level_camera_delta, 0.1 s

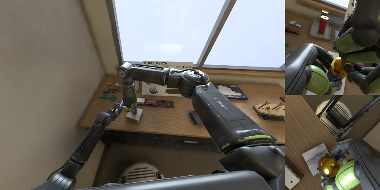R -61 484 394, -7 89 46, 17 46 -87, 50, tips 15 15 124, 24 80 125, 6 79 125, -10 41 61, -22 40 55. L -69 564 393, 78 59 22, 26 1 -96, 33, tips 15 -23 124, 21 -71 125, 4 -70 125, -12 -65 122, -28 -67 110. Base. Head -5 48. Camera 670, 0 74 67, 100 0 0

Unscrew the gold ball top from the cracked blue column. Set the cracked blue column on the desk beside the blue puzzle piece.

R500501500501556500498t499500500i500498500m500500500r500500502l501499504 L500505499499500500485t499480495i499514496m500506498r500500500l500499500
